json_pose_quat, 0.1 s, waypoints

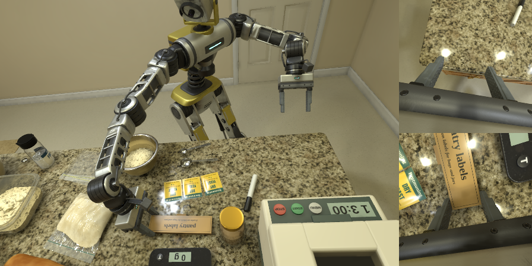R 440 -644 16, 25 23 -94, 67 -74 0, 52. L 536 -36 117, 42 -48 -77, -75 -67 1, 77. Camera 826 -698 686, -58 43 -69, 68 72 -12
{"right": {"position": [0.440, -0.644, 0.016], "rotation": [0.065, -0.919, -0.354, -0.162], "gripper": 0.052}, "left": {"position": [0.536, -0.036, 0.117], "rotation": [0.142, 0.859, -0.383, 0.310], "gripper": 0.077}}

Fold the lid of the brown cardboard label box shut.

{"right": {"position": [0.441, -0.644, 0.014], "rotation": [0.059, -0.918, -0.358, -0.163], "gripper": 0.049}, "left": {"rotation": [0.139, 0.860, -0.380, 0.312]}}
